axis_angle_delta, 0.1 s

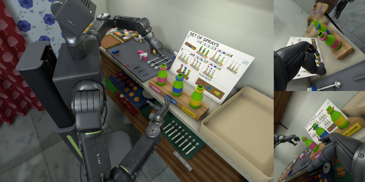R 375 -72 937, -14 99 0, 99 14 0, 81, tips 13 -10 103, 18 89 104, 3 90 105, -11 90 102, -24 88 86. L 458 223 1004, 16 6 -99, -55 83 -4, 16, tips 14 -19 91, 14 -58 91, 5 -37 63, -8 -34 56, -18 -33 50. Base. Camera 181 -604 1569, 12 69 -71, 98 -21 -4

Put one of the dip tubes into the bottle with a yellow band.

right position: 0.0 0.0 0.0; thumb: 0.0 0.0 0.0; index: 0.0 0.0 0.0
left position: -0.3 5.3 -3.6; rotation: 0.55 -0.65 -0.53 4.7; gripper: 1.5; thumb: -0.1 0.2 -0.1; index: 0.0 0.2 -0.1; middle: 0.0 0.0 -0.1; ring: 0.0 0.0 -0.1; little: 0.0 0.0 -0.1
base: 0.0 0.0 0.0
